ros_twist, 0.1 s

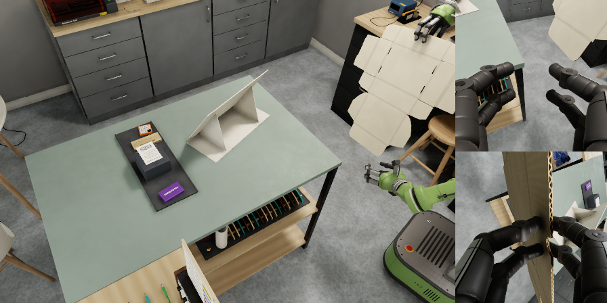R 580 42 1328, 7 66 -74, 47 64 61, 0, tips 18 6 139, 18 19 143, -18 21 144, -18 8 140. L 429 485 1019, 73 -50 -47, -57 -82 0, 39, tips 18 28 146, 18 -28 146, -18 -28 147, -18 28 146. Base. Camera 232 1501 2075, 47 -47 -75, -70 -71 1

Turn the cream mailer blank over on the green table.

right_twist: {linear: {x: -0.004, y: -0.002, z: 0.000}, angular: {x: 0.00, y: 0.00, z: 0.00}}
right_gripper: {position: 0.000}
right_thumb: {thumb_x: 0.000, thumb_y: 0.000, thumb_z: 0.000}
right_index: {index_x: 0.000, index_y: 0.000, index_z: 0.000}
right_middle: {middle_x: 0.000, middle_y: 0.000, middle_z: 0.000}
right_ring: {ring_x: 0.000, ring_y: 0.000, ring_z: 0.000}
left_twist: {linear: {x: -0.001, y: -0.001, z: 0.003}, angular: {x: 0.00, y: 0.00, z: 0.00}}
left_gripper: {position: 0.039}
left_thumb: {thumb_x: 0.000, thumb_y: 0.000, thumb_z: 0.000}
left_index: {index_x: 0.000, index_y: 0.000, index_z: 0.000}
left_middle: {middle_x: 0.000, middle_y: 0.000, middle_z: 0.000}
left_ring: {ring_x: 0.000, ring_y: 0.000, ring_z: 0.000}
cmd_vel: {linear: {x: 0.000, y: 0.000}, angular: {z: 0.00}}
